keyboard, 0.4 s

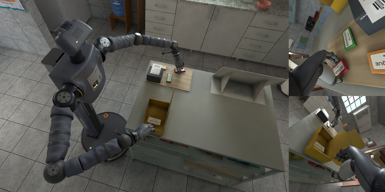R 25 968 385, 43 90 3, 46 -24 86, 39, tips 15 20 124, 21 74 125, 4 74 125, -13 75 121, -27 77 109. L 311 1106 1039, 30 95 4, -15 1 99, 46, tips 16 -17 124, 24 -83 125, 6 -73 126, -10 -40 65, -21 -39 59. Base. Camera 2002, 1 83 56, 100 -1 0

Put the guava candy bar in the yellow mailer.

L> x18 thumb -1 -4 -1 index 0 3 0 middle 0 3 -1 ring 0 0 -4 little 0 0 -2
